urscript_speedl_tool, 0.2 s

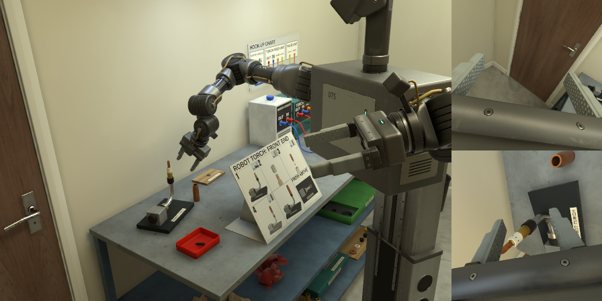R -193 634 1496, -46 82 32, 74 56 -38, 60. L 127 250 598, -96 25 11, 10 -1 99, 110. Camera 1688, -2 37 93, 100 6 0

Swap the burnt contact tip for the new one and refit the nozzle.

speedl(in_tool([0.050, 0.118, 0.061, 0.22, 0.27, -1.80]), a=5) # right
rq_move(115) # right
speedl(in_tool([0.000, 0.000, 0.000, 0.00, 0.00, 0.00]), a=5) # left
rq_move(0) # left
